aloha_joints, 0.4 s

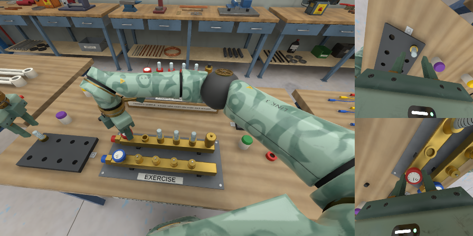R joints 87 -6 -87 72 -136 110 102, 450 98 969, 0 0 -100, -87 -50 0, 40. L joints 95 55 -96 69 121 -99 -51, 549 444 976, 0 1 -100, 100 -9 0, 43. Torso joints 349. Base. Head -14 50. Camera 136 -18 1381, 63 -15 -77, -24 -97 0
[1.653, 0.957, -1.678, 1.197, 2.120, -1.733, -0.884, 0.39, 1.512, -0.111, -1.520, 1.255, -2.371, 1.925, 1.785, 0.37, 0.349, 0.000, 0.000, 0.000, -0.241, 0.871]

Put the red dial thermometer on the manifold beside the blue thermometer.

[1.653, 0.955, -1.678, 1.193, 2.121, -1.733, -0.886, 0.39, 1.495, -0.112, -1.528, 1.246, -2.377, 1.910, 1.787, 0.29, 0.349, 0.000, 0.000, 0.000, -0.240, 0.872]
